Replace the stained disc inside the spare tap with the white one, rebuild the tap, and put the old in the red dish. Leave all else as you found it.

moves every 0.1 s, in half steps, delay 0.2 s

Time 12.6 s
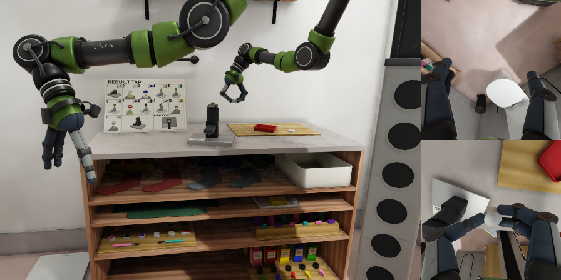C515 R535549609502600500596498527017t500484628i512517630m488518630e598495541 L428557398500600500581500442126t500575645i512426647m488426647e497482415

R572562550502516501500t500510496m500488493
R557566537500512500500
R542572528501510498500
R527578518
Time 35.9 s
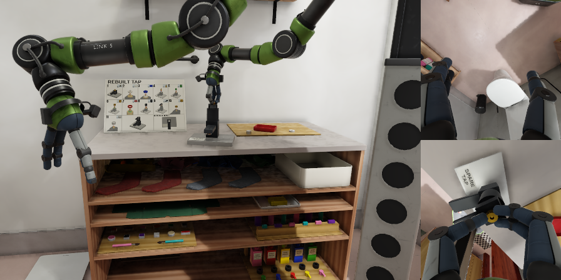C515 R504547586500600500524500597008t500487628i512512630m488512629e574482548 L428557398500600500581500442126t500575645i512426647m488426647e497482415

Rt500497499i500503500m500504500
Ri500503500
Rt500498500
Ri500502500
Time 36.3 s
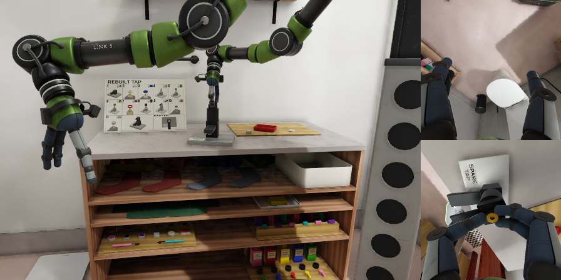C515 R504547585500600500518500598013t500484627i512515630m488515629e573481548 L428557398500600500581500442126t500575645i512426647m488426647e497482415

Ri500502500
R504498501502520501500t500501500
R502498501502558501500
R503498502500594500500i500499500
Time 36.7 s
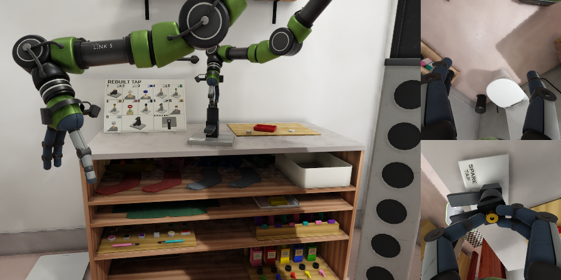C515 R504547585500600500518500598016t500483627i512517630m488516630e574481548 L428557398500600500581500442126t500575645i512426647m488426647e497482415

R503498499500614500500i500499500
R503498499499622502500
R503498499499624502500t500499500
R502500501499624502500
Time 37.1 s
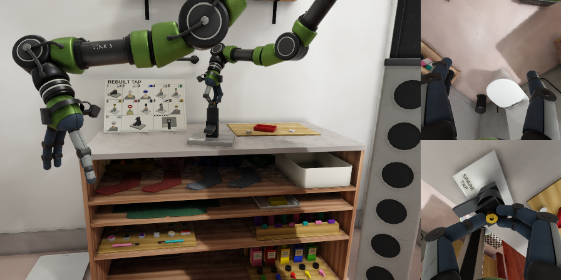C515 R503547586501600500571499571015t500484627i512516629m488516630e582488542 L428557398500600500581500442126t500575645i512426647m488426647e497482415

R502500501501622503500
R502500501502622501500t500502502i500496501m500496501
R503498499502622501500
R502498501501590503500t500498502i500500501m500500501
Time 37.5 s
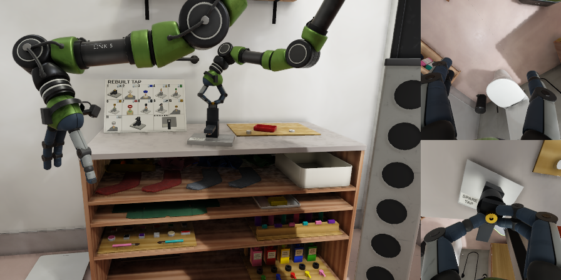C515 R503547586501600500600499507014t500484628i512515630m488515630e589494534 L428557398500600500581500442126t500575645i512426647m488426647e497482415

R503500499501530503500t500506496i500496497m500496497
R503502499502466501500t500510493i500493495m500493495
R503500499500418500500t500513492i500490495m500490495
R503500499500394500500t500509496i500492497m500493498
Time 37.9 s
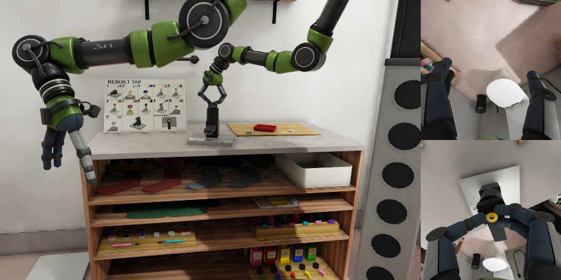C515 R503547586500600500597500474009t500486627i512513629m488512629e591495531 L428557398500600500581500442126t500575645i512426647m488426647e497482415

R503498499499384502500t500509496i500491497m500492497
R501500498499382502500
R501500498499380502500t500508496
R501500498497380501500t500507496i500493497m500493497
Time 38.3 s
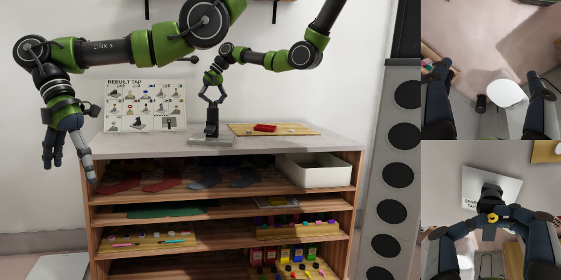C515 R504547586501600501595499532007t500488627i512512630m488512629e587492538 L428557398500600500581500442126t500575645i512426647m488426647e497482415

R503500499497380501500t500506497m500494498
R503500499497388501500i500494497m500495498
R504500498497402501500t500505497
Rt500503499i500497499m500497499
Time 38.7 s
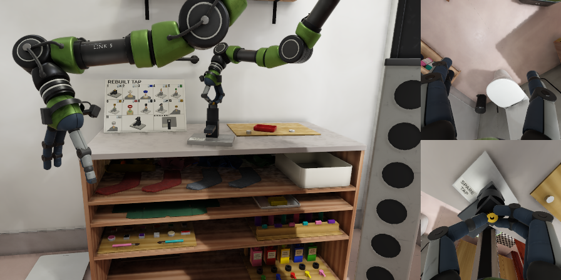C515 R504547586500600501553499585008t500487628i512512630m488512629e578485545 L428557398500600500581500442126t500575645i512426647m488426647e497482415

R503500499498494499500t500501500i500499500m500499500
R503500499498546499500t500499500i500501500m500501500
R503502499500586500500t500497500i500503500m500503500
R504500501500606500500t500497499i500504500m500503500
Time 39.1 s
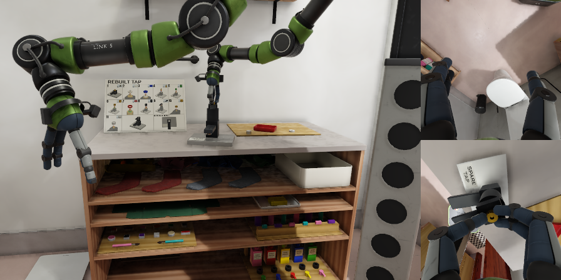C515 R503547586500600500527500596009t500486628i512512630m488512630e576483547 L427557398500600500581500442126t500575645i512426647m488426647e497482415

R503500502500616500500
R502498501499620502500t500498500m500502500
R502498501501620503500
R502498501501618503500
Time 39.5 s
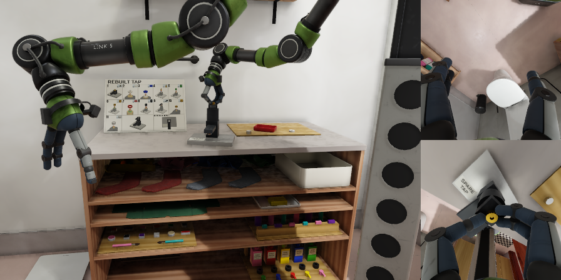C515 R504547586501600500576499565015t500483627i512516630m488515630e584490540 L428557398500600500581500442126t500575645i512426647m488426647e497482415

R502498501502618501500
R500498500501610503500t500502502i500496501m500496501
R500498500501598503500
R501500498501558503500t500503502
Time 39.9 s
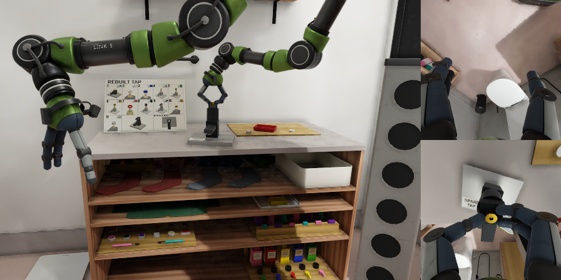C515 R504547586501600500600499501016t500483628i512516630m488516630e590495533 L428557398500600500581500442126t500575645i512426647m488426647e497482415

R503500499500506500500t500504498i500497498m500497498
R503502499500454500500t500508495i500493496m500494496
R504502501500416500500t500506496i500494497m500495497
R503500499500394500500
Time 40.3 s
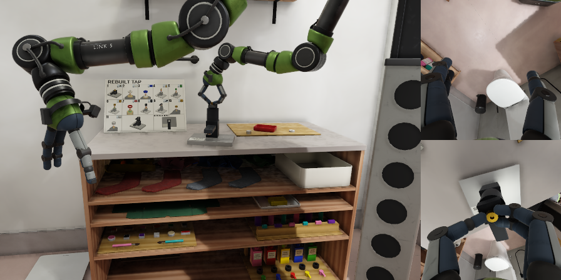C515 R503547586500600500597500474009t500486628i512512630m488512630e591495531 L428557398500600500581500442126t500575645i512426647m488426647e497482415

R503498499499384502500t500505498m500496499
R504498498499380502500t500504499i500496499
R503498499499380502500m500497499
R503500499499380502500
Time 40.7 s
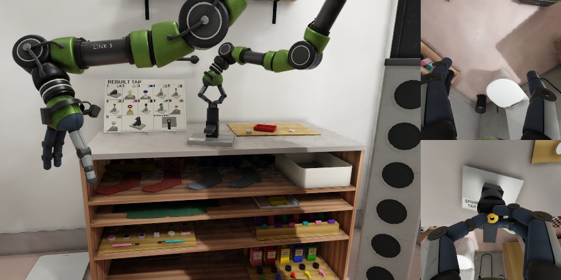C515 R503547586501600501595499532007t500487627i512511630m488511629e587492538 L428557398500600500581500442126t500575645i512426647m488426647e497482415

R503500499497382501500t500503499i500497499m500498499
R504500501497390501500
R504500501498402499500t500502499i500498499m500499499
R504500501498440499500t500501500i500499500m500499500
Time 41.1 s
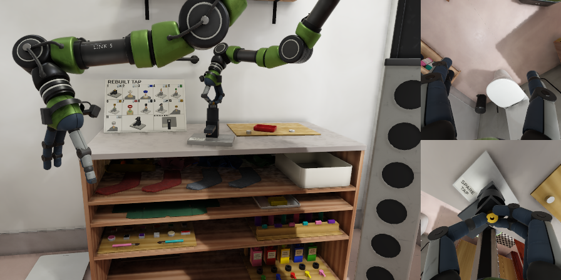C515 R504547586500600501553500585007t500487628i512511630m488511629e578485545 L428557398500600500581500442126t500575645i512426647m488426647e497482415

R503500499500494500500t500501500i500499500m500499500
R503500499500546500500t500499500i500501500m500501500
R502500501500586500500t500497500i500503500m500503500
R502500501500608500500t500496500i500504500m500504500
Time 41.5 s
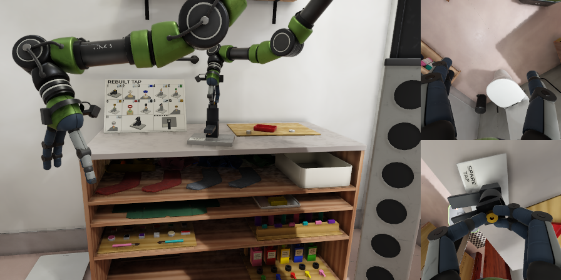C515 R504547586500600500527500596008t500486628i512512630m488511630e576483547 L427557398501600500581500442126t500575645i512426647m488426647e497482415

R502500501499618502500i500504500
R502500501501620503500t500497500i500503500
R502500501501620503500i500503500
R502498501502622501500
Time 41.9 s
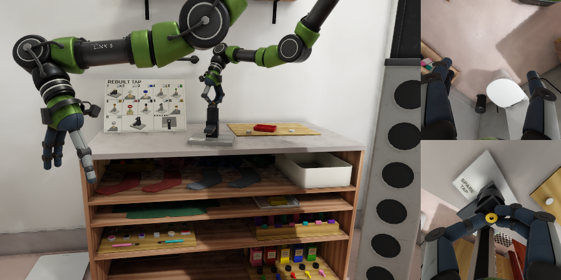C515 R504547586501600500581500558015t500482628i512516630m488515630e584490540 L428557398500600500581500442126t500575645i512426647m488426647e497482415

R500498500502622501500
R499498502501614503500t500502502i500496501m500497501
R499498502502598504500i500496501
Rt500503502i500496501
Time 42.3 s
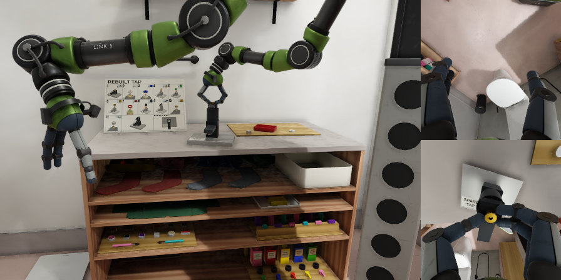C515 R504547586501600500600499502017t500482628i512517630m488515630e590495533 L428557398500600500581500442126t500575645i512426647m488426647e497482415

R502500501502506501500t500503499i500497499m500497499
R503502499500454500500t500512493i500490495m500490495
R504502501500416500500t500509494i500493496m500492496
R503500499500394500500t500506497m500495498
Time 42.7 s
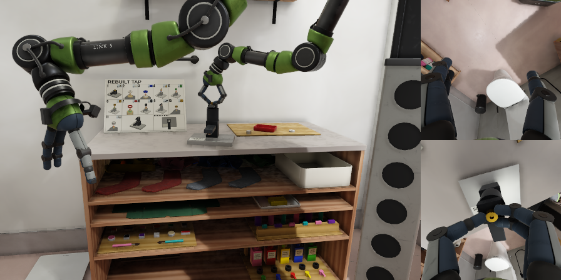C515 R503547586500600500596500474010t500485629i512513630m488511630e591495531 L428557398500600500581500442126t500575645i512426647m488426647e497482415

R503498499499384502500t500504499i500496499m500496499
R503498499499380502500t500501501i500498500m500498500
R503498499499380502500t500502500
R503500499499380502500m500499499
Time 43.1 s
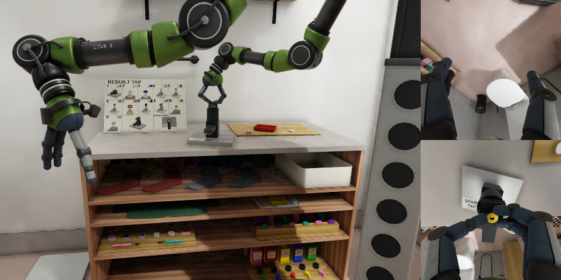C515 R504547586501600501592499540007t500486628i512512630m488509630e587492538 L428557398500600500581500442126t500575645i512426647m488426647e497482415

R503500499497380501500t500501499i500498499m500499499
R504500501497388501500t500501500i500499499
R504500501497402501500m500499500
R503500499498430499500t500501500i500499500
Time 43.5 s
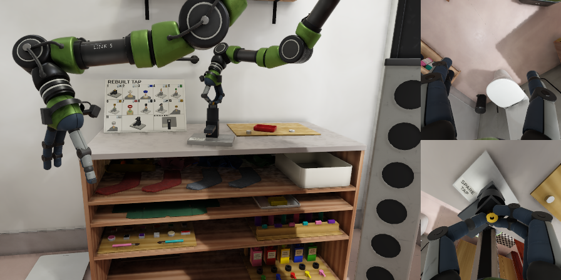C515 R504547586500600501553499585008t500486628i512512630m488510630e578485545 L428557398500600500581500442126t500575645i512426647m488426647e497482415

Ri500499500m500500501
R503500499500486500500t500499500i500501500m500502500
Rt500497500i500503500m500503500
Rt500496500i500504500m500504500
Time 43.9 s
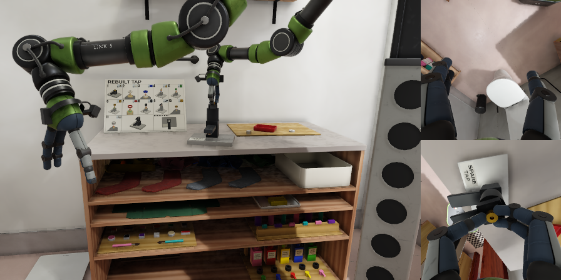C515 R504547585500600500517500598009t500486629i512513630m488510630e574481548 L427557398500600500581500442126t500575645i512426647m488426647e497482415

hold
Rt500497500i500503500m500503500
hold
R502500501500508500500t500498500
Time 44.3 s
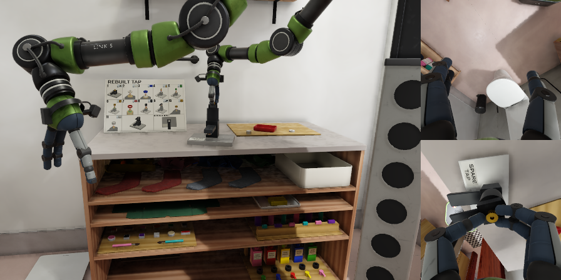C515 R504547585500600500517500599016t500482628i512516630m488514630e574481548 L428557398500600500581500442126t500575645i512426647m488426647e497482415

R502500501500540500500
R502500501500578500500
R503500502500606500500
R504500501500620500500
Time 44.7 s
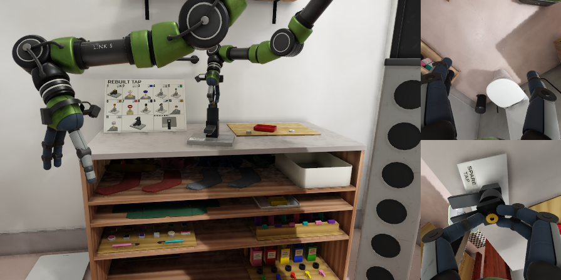C515 R503547586500600500535500594019t500480628i512517630m488515630e576483547 L427557398501600500581500442126t500575645i512426647m488426647e497482415

R503500499500624500500i500500501
R502500501501624503500
R502500501501624503500t500500501
R502500501501624503500t500502502i500496501m500497501
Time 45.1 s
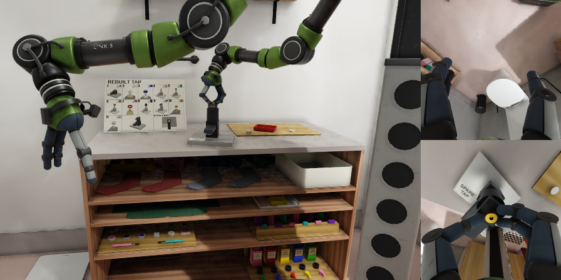C515 R504547586501600500587499550019t500480628i512517630m488515630e585491539 L428557398500600500581500442126t500575645i512426647m488426647e497482415

R502500501502624501500t500503501
R502500501502614501500t500504501i500496500
R502500501502560501500t500502501i500499500
R502500501502498501500t500507496i500493496m500493496
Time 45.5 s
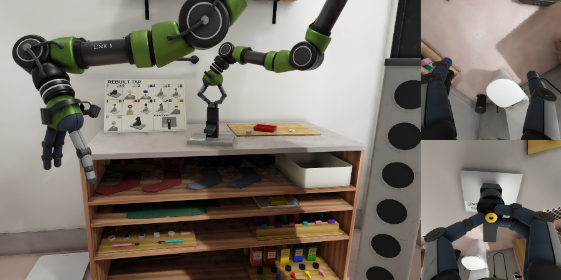C515 R503547586501600499598499482012t500484629i512513631m488513631e590495532 L428557398500600500581500442126t500575645i512426647m488426647e497482415

R503502499502438501500t500509494i500491495m500492495
R504500501500404500500t500506496i500494497m500495497
R503498499499388502500t500503499i500496499m500497500
R503498499499382502500t500502500i500497499m500499500
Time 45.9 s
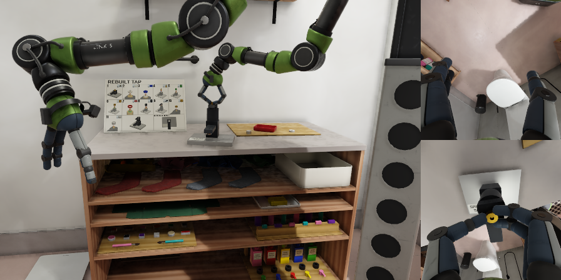C515 R504547586501600500600499499006t500487627i512511630m488509629e590495533 L427557398500600500581500442126t500575645i512426647m488426647e497482415

R503498499499382502500i500496499m500498500
R503500499499380502500
R503500499499380502500
R503500499499384502500
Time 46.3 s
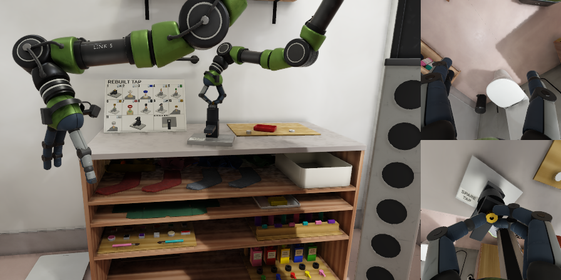C515 R504547586500600501578499562007t500486628i512511630m488510630e584490541 L428557398500600500581500442126t500575645i512426647m488426647e497482415

R503500499497396501500i500497499
R503500499498418499500t500502499i500498499m500499499
R503500499498468499500t500501500i500499500m500499500
R503500499500520500500t500499500i500501500m500501500
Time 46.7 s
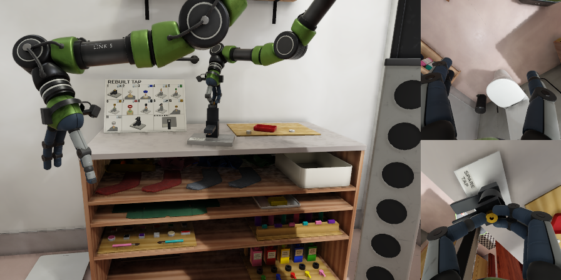C515 R504547586500600500525500597008t500486628i512511630m488510630e575483547 L428557398500600500581500442126t500575645i512426647m488426647e497482415

R502500501500568500500t500498500i500502500m500502500
R502500501500598500500t500496500i500503500m500504500
R502500501500614500500t500496500i500504500
R502500501500620500500m500503500
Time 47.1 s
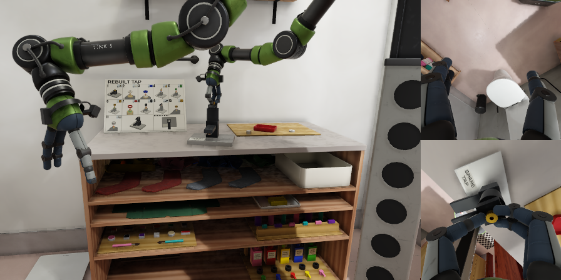C515 R504547586500600500557500582013t500483628i512513630m488513630e579486545 L428557398500600500581500442126t500575645i512426647m488426647e497482415

R502498501501620503500t500498500i500503500
R502498501501620503500t500498500
R502500501501620503500
R502498501502618501500t500502502i500497501m500498501
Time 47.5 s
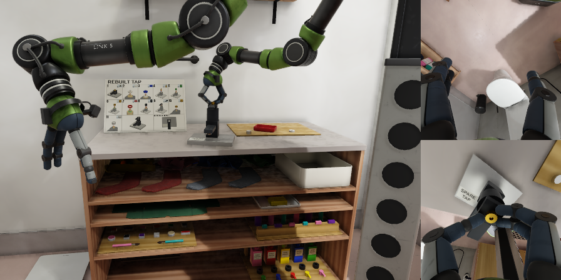C515 R504547586501600500594499535017t500481628i512516630m488515630e587492537 L428557398500600500581500442126t500575645i512426647m488426647e497482415

R502498501502606501500i500496501
R500498500501584503500t500503502
R502500501501532503500t500504501
R502502501502480501500t500504498i500496498m500496498
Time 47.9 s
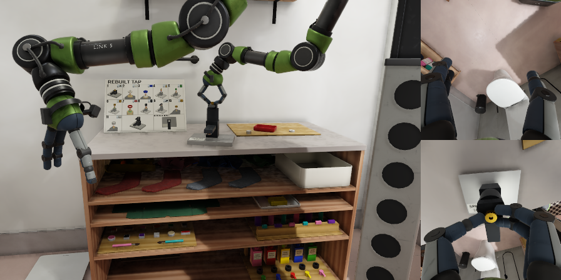C515 R503546586500600500596500471012t500484629i512513631m488513631e591495531 L428557398500600500581500442126t500575645i512426647m488426647e497482415

R503502499500432500500t500509494i500492496m500492496
R503502499500402500500i500492496m500492496
R503500499500388500500t500506497m500494498
R503498499499382502500t500504499i500496498m500497499
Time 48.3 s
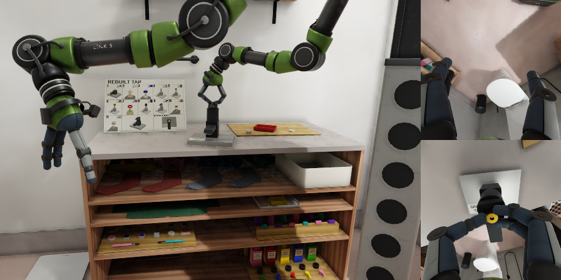C515 R504547586501600500600499499006t500487627i512511630m488510629e590495533 L428557398500600500581500442126t500575645i512426647m488426647e497482415

R503498499499380502500t500502500i500497499m500498500
R503498499499380502500
R503500499499380502500t500501500i500498500m500499500
R503500499499384502500i500499500
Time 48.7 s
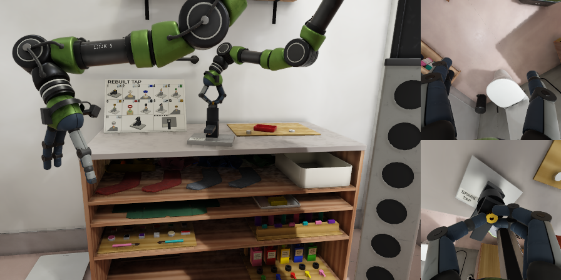C515 R504547586500600501578499562007t500486628i512511630m488510630e584490541 L428557398500600500581500442126t500575645i512426647m488426647e497482415

R503500499497396501500
R503500499498418499500t500501500m500499500
R503500499498468499500t500501500i500499500m500499500
R503500499500520500500t500499500i500501500m500501500
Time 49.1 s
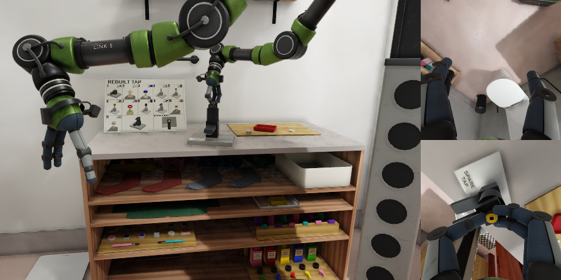C515 R504547586500600500525500597008t500485629i512511630m488510630e575483547 L428557398500600500581500442126t500575645i512426647m488426647e497482415

R503500499500568500500t500498500i500502500m500502500
R502500501500598500500t500496500i500504500m500504500
R502500501500614500500t500496500i500504500m500504500
R502500501500620500500
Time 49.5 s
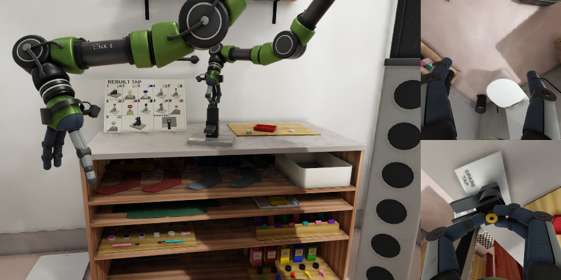C515 R504547586500600500550500587012t500484628i512513630m488512630e579486545 L428557398500600500581500442126t500575645i512426647m488426647e497482415

R502500501501620503500t500497500i500503500
R502500501501620503500
R502500501501622503500
R502498501502620501500t500502502i500497501m500498501
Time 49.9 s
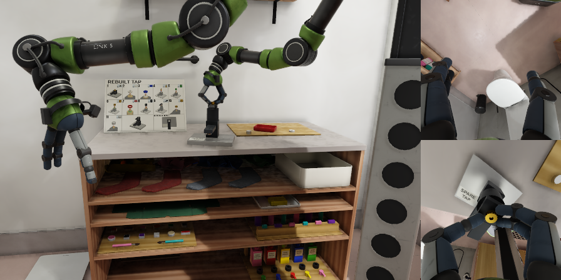C515 R504547586501600500593499536018t500480628i512516630m488515630e587492537 L428557398500600500581500442126t500575645i512426647m488426647e497482415

R501498503502606501500i500496501
R499500502503584502500t500503501m500498500
R501500503502534504500t500504501i500498500
R502500501501482503500t500503498i500496498m500496498
